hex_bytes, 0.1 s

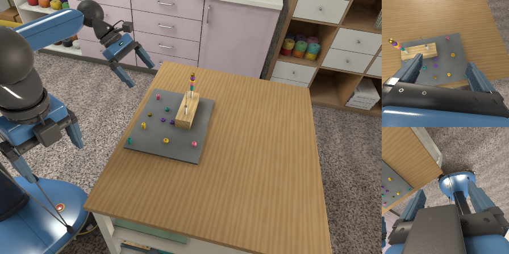R -237 427 306, 0 100 0, -60 0 -80, 94. L -129 514 714, 64 73 -25, -51 15 -84, 94. Base. Camera 771, 5 73 69, 100 -7 0

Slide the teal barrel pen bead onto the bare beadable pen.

8008008008008008000008008008008008008000008CA7B7800
